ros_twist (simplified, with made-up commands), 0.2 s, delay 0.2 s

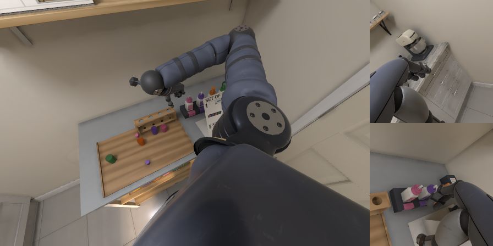R 386 -379 286, -9 -13 -99, 27 -96 10, 51, tips 15 14 125, 24 79 125, 7 80 126, -10 40 66, -21 39 60. L 429 419 392, 32 12 -94, -88 -32 -34, 96, tips 15 12 123, 21 -106 124, 4 -106 125, -13 -107 122, -28 -104 102. Base. Head -54 55. Camera 92 -59 710, 34 -46 -82, -81 -59 0

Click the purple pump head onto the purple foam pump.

right_twist: {linear: {x: -0.004, y: 0.243, z: 0.000}, angular: {x: 0.08, y: -0.03, z: 0.52}}
right_gripper: {position: 0.051}
right_thumb: {thumb_x: 0.000, thumb_y: 0.000, thumb_z: 0.000}
right_index: {index_x: 0.000, index_y: 0.000, index_z: 0.000}
right_middle: {middle_x: 0.000, middle_y: 0.000, middle_z: 0.000}
right_ring: {ring_x: 0.000, ring_y: 0.000, ring_z: 0.000}
right_little: {little_x: 0.000, little_y: 0.000, little_z: 0.000}
left_twist: {linear: {x: 0.000, y: 0.000, z: 0.000}, angular: {x: 0.00, y: 0.00, z: 0.00}}
left_gripper: {position: 0.096}
left_thumb: {thumb_x: 0.000, thumb_y: 0.000, thumb_z: 0.000}
left_index: {index_x: 0.000, index_y: 0.000, index_z: 0.000}
left_middle: {middle_x: 0.000, middle_y: 0.000, middle_z: 0.000}
left_ring: {ring_x: 0.000, ring_y: 0.000, ring_z: 0.000}
left_little: {little_x: 0.000, little_y: 0.000, little_z: 0.000}
cmd_vel: {linear: {x: 0.000, y: 0.000}, angular: {z: 0.00}}
head: {pan: 0.00, tilt: 0.00}
